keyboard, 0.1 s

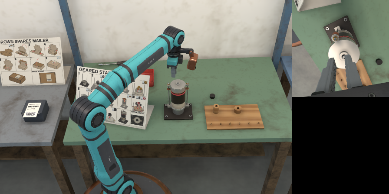R 68 1102 1347, 0 100 0, 24 0 97, 17. Base. Camera 1391, -5 68 73, 100 7 0

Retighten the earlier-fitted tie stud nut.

> d4 r1 q11
